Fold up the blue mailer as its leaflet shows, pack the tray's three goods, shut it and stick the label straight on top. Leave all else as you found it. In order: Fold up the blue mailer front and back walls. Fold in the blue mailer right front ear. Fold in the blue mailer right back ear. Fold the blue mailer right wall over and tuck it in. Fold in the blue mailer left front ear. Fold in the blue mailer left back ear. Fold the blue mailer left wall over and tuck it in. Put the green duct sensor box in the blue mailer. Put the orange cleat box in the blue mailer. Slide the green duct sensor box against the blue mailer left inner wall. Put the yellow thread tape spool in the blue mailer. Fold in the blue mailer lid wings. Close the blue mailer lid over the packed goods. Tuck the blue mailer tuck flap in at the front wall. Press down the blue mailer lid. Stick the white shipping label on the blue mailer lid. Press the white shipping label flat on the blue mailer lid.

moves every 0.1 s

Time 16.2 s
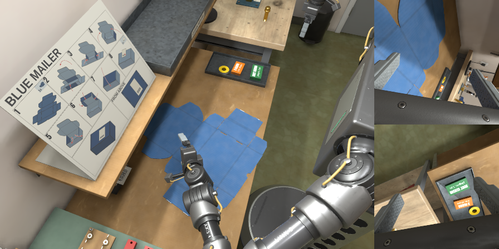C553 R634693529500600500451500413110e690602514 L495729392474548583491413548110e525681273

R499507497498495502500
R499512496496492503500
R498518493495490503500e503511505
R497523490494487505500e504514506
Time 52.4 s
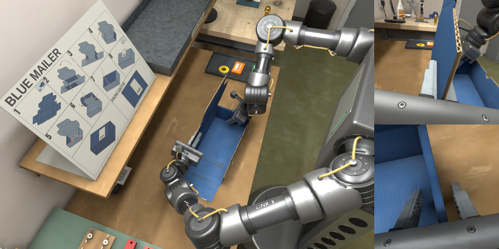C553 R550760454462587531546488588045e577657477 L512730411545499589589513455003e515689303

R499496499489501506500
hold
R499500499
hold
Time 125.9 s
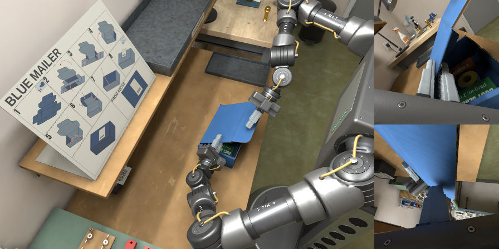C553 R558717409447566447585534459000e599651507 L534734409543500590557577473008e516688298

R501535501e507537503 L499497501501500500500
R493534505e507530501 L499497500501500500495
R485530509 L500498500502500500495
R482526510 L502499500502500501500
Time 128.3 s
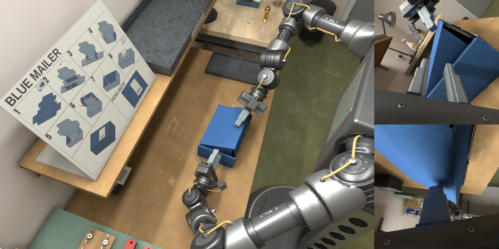C553 R551733423448566447585534459000e611663515 L530740394542499591531594486024e519687291

hold
hold
hold
hold
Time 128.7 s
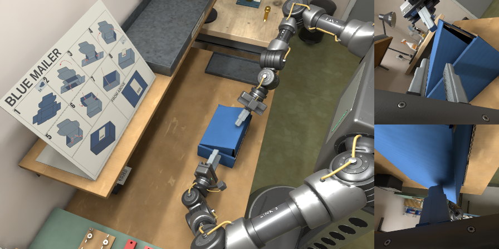C553 R551733423448566447585534459000e611663515 L530740394543499590532594486024e519687291

R501504500 L498498496499497503500
R501508499500499500500 L496496491497494506511
R502512499e500507499 L494493485496490508500
R503514500500498500500e500507498 L491491483495488509500
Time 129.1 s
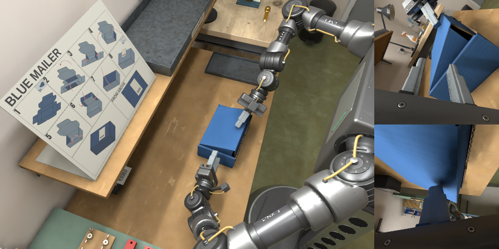C553 R552736423448566446585534460000e611665514 L529738390533506594525596485035e519683286

R503515500e501508499 L484491483495486509500
R502515500e502511499 L476491484496485508500
R502514500 L466491486497484505500
R502514500 L458491487498483503500
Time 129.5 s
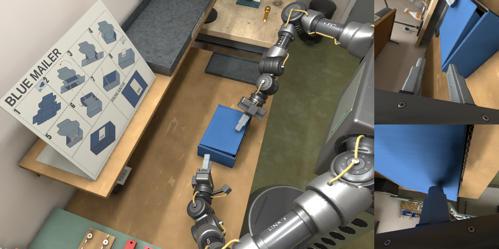C553 R553742423449566445585534461000e612669514 L518734384513513598520597484035e522676275

R502513500 L453492487498482502500
R502513500 L450492487498482502500e504492490
R502508500 L447494487499481502500e502494494
R500501502 L444497486499480503500
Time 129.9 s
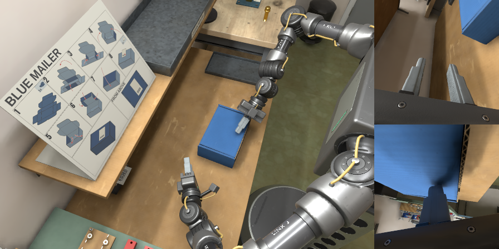C553 R553745423448566445585534461000e613672513 L498732379487516598520597487035e523673271

R495486511 L444502485498479503500
R489472520 L446506486498480502500
R490472519 L448510487499480502500
R494482512500499500500 L448514487499480502500
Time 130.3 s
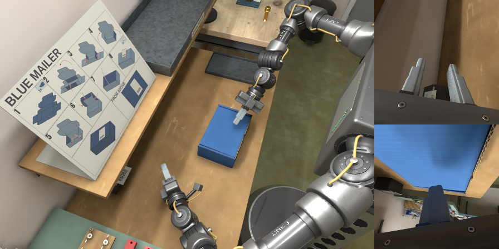C553 R550737429449566446585534461000e615665516 L477734373461517591520597491035e524676272

R498493505 L448516486498480502500
L450516487498482502500
L459513489499485502500
R500500500 L471511492499489502500e496510514
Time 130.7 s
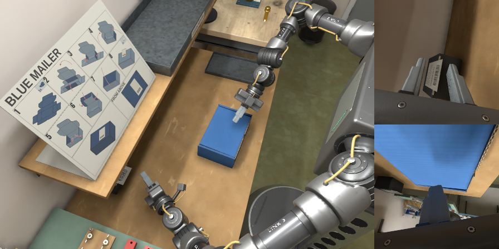C553 R549736430449566445586534462000e615663517 L460740368443517581520598493035e523681277

L485505496500493501500
L494502499
hold
R500500500
hold
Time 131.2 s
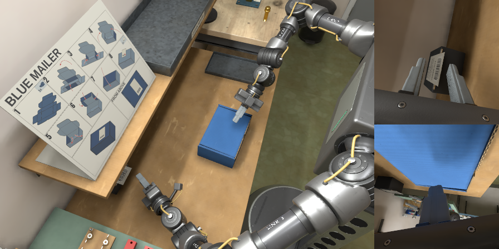C553 R549736430449566445586534462000e615663517 L456741367438517577519598494035e522683279

hold
hold
L501500501
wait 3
L493504503499496500500
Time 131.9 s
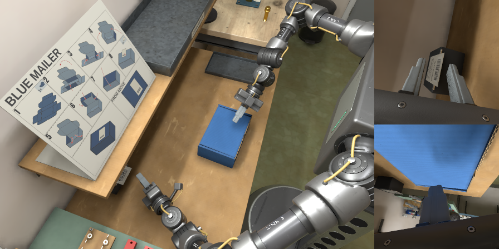C553 R549736430449566445586534462000e615663517 L456741367438517577519598494035e522683279

L485509505498491501500
L478514508497486501500
L475516509496484501495
L475513509497487501500
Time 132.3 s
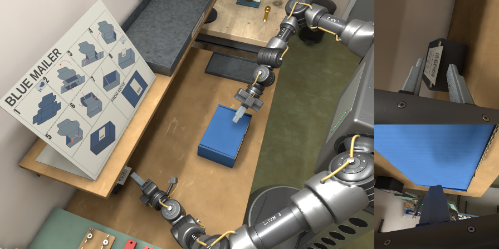C553 R549736430449566445586534462000e615663517 L450745369429518568519598494035e521688286

L476509508498491501487
L478505507
L481503506
L487501504
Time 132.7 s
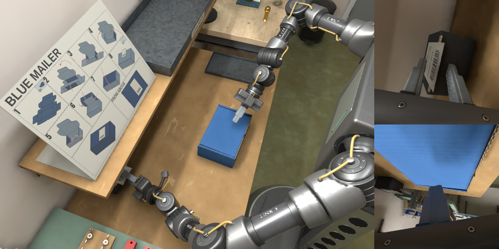C553 R549736430449566445586534462000e615663517 L440748373422519560519598494025e520692294

hold
hold
L501499500500499500478
hold
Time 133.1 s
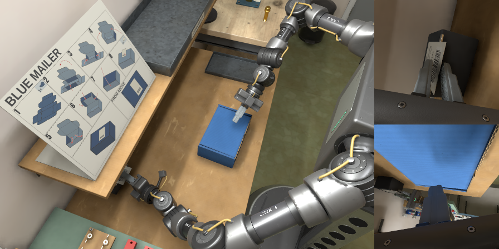C553 R549736430449566445586534462000e615663517 L439748373422519559519598494008e519692295

L500500500
hold
hold
R499500500
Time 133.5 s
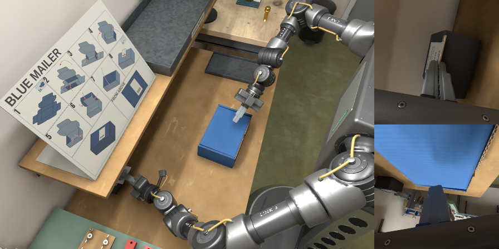C553 R550736430449566445586534462000e615663517 L439747373421518559518598494000e519692295

hold
hold
L502499499
L504494499
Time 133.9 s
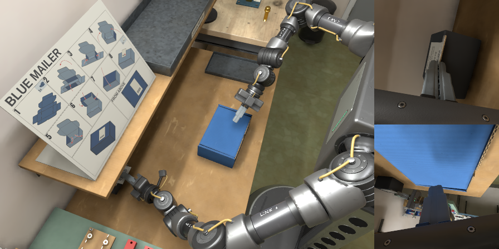C553 R549736430449566445586534462000e615663517 L439747373421518559518598494000e519692295

L507487498e496485489
L510482497
L511478495
L513479496
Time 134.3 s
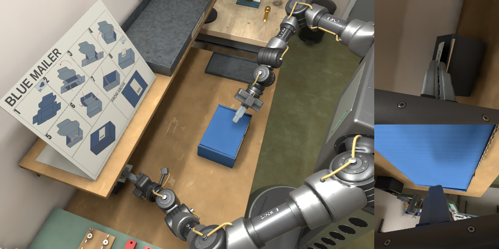C553 R550736430449566445586534462000e615663517 L442741372421519559519598494000e518686290

L515478495
R499500502 L518478495
R498499508 L522479498500501500500
R496498517 L528483503
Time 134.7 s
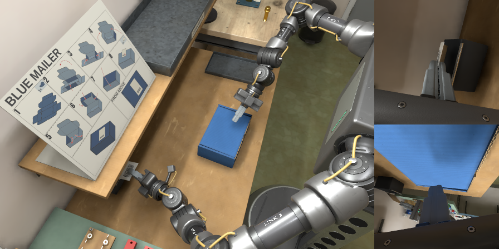C553 R549736430449566445586534462000e615663517 L447734370421519559519598494000e520681282

R491497530e511488508 L536488513500501500500
R488496541 L543494522500501500500
R487496544 L548498529
R488496542 L552499531500502500500e500519517
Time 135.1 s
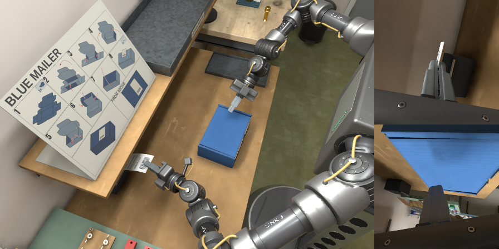C553 R546735442449566445586534462000e621659521 L462730376422520560519598493000e521683282

R491497531 L553500532e501523522
R494498520 L552500531e503529526
L553501531501501500500e507535530
R499500503 L552500531501502501500e512540532
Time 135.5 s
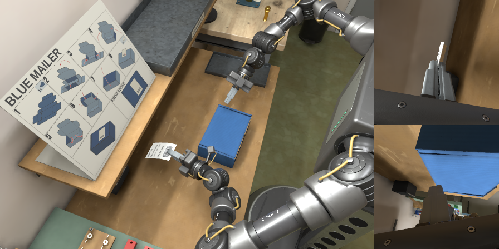C553 R542734453449566445586534462000e624657522 L483730389423520561520598493000e522694292

L552500532e523549530
L554500532500501500500e536558529
L553499531500501500500e547561528
L553499531e557561529
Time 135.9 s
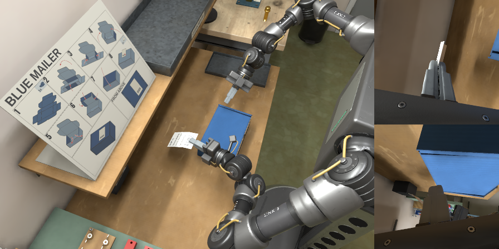C553 R542734454449566445586534462000e624657522 L504730401425520563520598493000e534714303

L552500531500501501500e565557530
L553500531500501501500e573551531
L554500532500502501500e579545531
L553499531e582536531
